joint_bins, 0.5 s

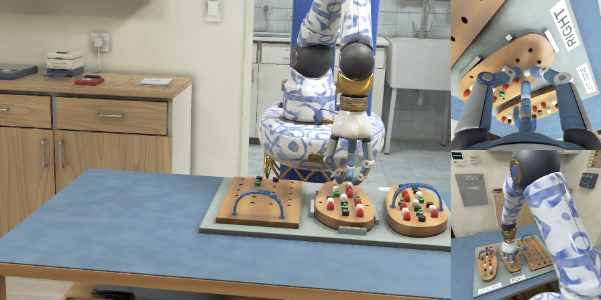R joints -25 29 -14 115 12 36 -109, 465 99 863, 1 0 -100, -38 93 0, 21, tips 0 -18 146, 16 9 147, -16 9 146. Torso joints 516. Base. Camera 1938 19 1269, -96 -13 -24, -14 99 3

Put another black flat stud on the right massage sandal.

167 107 126 155 123 122 88 38 128 128 128 128 128 128 128 128 128 128 128 128 128
